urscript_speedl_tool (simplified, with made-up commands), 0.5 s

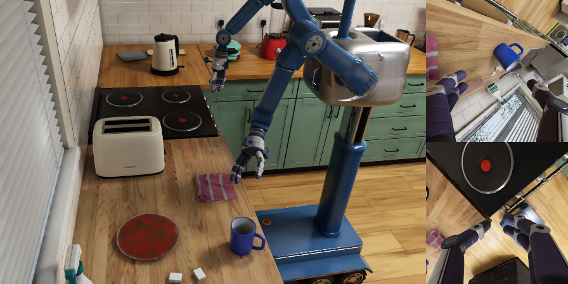R 47 742 1606, -10 98 -15, 48 18 86, 21, tips 0 -20 145, 12 18 147, -12 18 146. L 151 790 1011, -25 53 -81, 54 -62 -57, 106, tips 0 62 146, 12 -61 147, -12 -61 147. Camera 931, 3 54 84, 100 -5 0

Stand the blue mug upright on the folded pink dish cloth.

right: speedl(in_tool([0.000, 0.000, 0.000, 0.00, 0.00, 0.00]), a=5)
right: rq_move(212)
right: set_thumb([0.000, 0.000, 0.000])
right: set_index([0.000, 0.000, 0.000])
right: set_middle([0.000, 0.000, 0.000])
left: speedl(in_tool([-0.038, 0.079, 0.033, 0.49, 0.48, -0.07]), a=5)
left: rq_move(41)
left: set_thumb([0.000, 0.000, 0.000])
left: set_index([0.000, 0.000, 0.000])
left: set_middle([0.000, 0.000, 0.000])
